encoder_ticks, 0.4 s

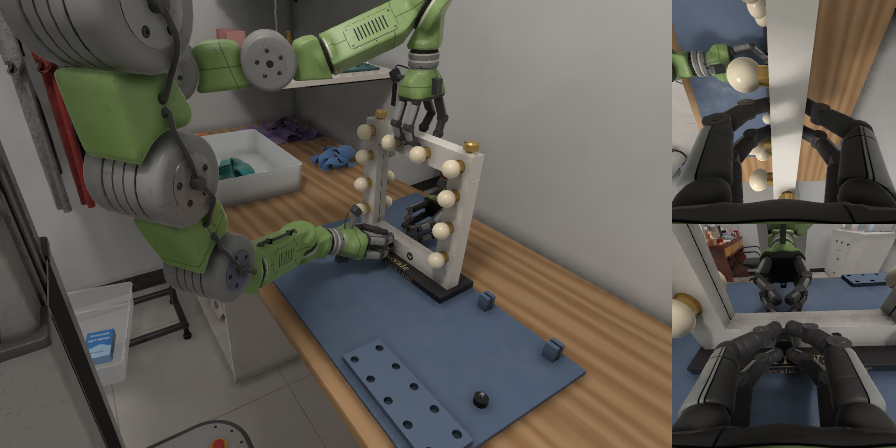R joints -38 6 4 61 85 38 -3, 604 38 845, 95 5 -30, 6 -100 0, 3, tips 18 -10 147, 18 9 147, -18 9 147, -18 -9 147. L joints -19 45 38 30 125 141 -33, 645 4 1105, 6 -1 -100, 100 5 6, 26, tips 19 24 144, 18 -19 144, -18 -19 144, -18 24 145. Torso joints 790. Base. Camera 40 -646 1391, 46 74 -50, 86 -52 2
1618,2118,2095,2747,3011,2481,2013,3,18,-10,147,18,9,147,-18,9,147,-18,-9,147,1830,2558,2480,2386,3466,3653,1674,26,19,24,144,18,-19,144,-18,-19,144,-18,24,145,790,0,0,2048

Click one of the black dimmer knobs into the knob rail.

1592,2034,2130,2827,3024,2598,1958,21,18,-20,147,18,20,147,-18,21,147,-18,-22,147,1831,2556,2460,2392,3478,3638,1685,12,18,-16,122,18,30,108,-18,30,110,-18,-29,108,789,0,0,2048
